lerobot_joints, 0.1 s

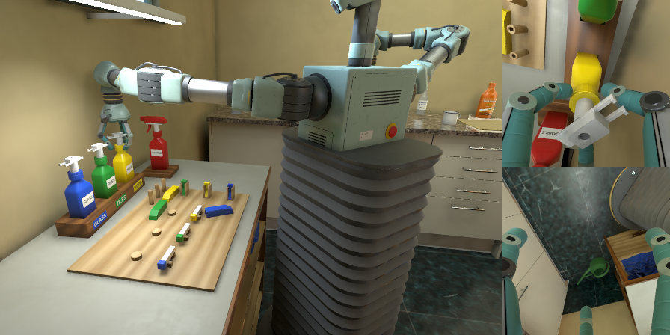R joints 0 116 15 126 -93 104 96, 306 -388 312, 0 0 -100, 0 100 0, 142, tips 0 -82 147, 71 41 147, -71 41 147. L joints 96 56 -96 46 -123 111 45, 538 586 178, 0 0 -100, -4 100 0, 40, tips 0 29 146, 24 -14 147, -24 -14 146. Torso joints 391. Base. Camera -569 703 494, 80 -48 -36, -51 -86 2
{"right_j1.pos": 0.3, "right_j2.pos": 115.8, "right_j3.pos": 15.2, "right_j4.pos": 126.2, "right_j5.pos": -93.2, "right_j6.pos": 104.3, "right_j7.pos": 96.0, "right_grip.pos": 100, "right_thumb_x.pos": 0.0, "right_thumb_y.pos": -81.8, "right_thumb_z.pos": 146.7, "right_index_x.pos": 70.7, "right_index_y.pos": 40.8, "right_index_z.pos": 146.7, "right_middle_x.pos": -70.7, "right_middle_y.pos": 40.8, "right_middle_z.pos": 146.7, "left_j1.pos": 96.2, "left_j2.pos": 56.2, "left_j3.pos": -96.3, "left_j4.pos": 45.5, "left_j5.pos": -123.1, "left_j6.pos": 111.4, "left_j7.pos": 45.3, "left_grip.pos": 28, "left_thumb_x.pos": 0.0, "left_thumb_y.pos": 28.9, "left_thumb_z.pos": 146.5, "left_index_x.pos": 23.8, "left_index_y.pos": -13.7, "left_index_z.pos": 146.6, "left_middle_x.pos": -24.5, "left_middle_y.pos": -14.3, "left_middle_z.pos": 146.2, "t1.pos": 391.2, "forward.pos": 0.0, "left.pos": 0.0, "turn_left.pos": 0.0}

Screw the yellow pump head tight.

{"right_j1.pos": 0.3, "right_j2.pos": 115.8, "right_j3.pos": 15.2, "right_j4.pos": 126.2, "right_j5.pos": -93.2, "right_j6.pos": 104.3, "right_j7.pos": 96.0, "right_grip.pos": 100, "right_thumb_x.pos": 0.0, "right_thumb_y.pos": -81.8, "right_thumb_z.pos": 146.7, "right_index_x.pos": 70.7, "right_index_y.pos": 40.8, "right_index_z.pos": 146.8, "right_middle_x.pos": -70.7, "right_middle_y.pos": 40.8, "right_middle_z.pos": 146.8, "left_j1.pos": 94.8, "left_j2.pos": 56.0, "left_j3.pos": -93.0, "left_j4.pos": 45.0, "left_j5.pos": -126.0, "left_j6.pos": 112.9, "left_j7.pos": 78.3, "left_grip.pos": 30, "left_thumb_x.pos": 0.0, "left_thumb_y.pos": 29.4, "left_thumb_z.pos": 146.5, "left_index_x.pos": 25.8, "left_index_y.pos": -14.3, "left_index_z.pos": 146.6, "left_middle_x.pos": -25.0, "left_middle_y.pos": -14.9, "left_middle_z.pos": 146.2, "t1.pos": 391.2, "forward.pos": 0.0, "left.pos": 0.2, "turn_left.pos": 0.0}
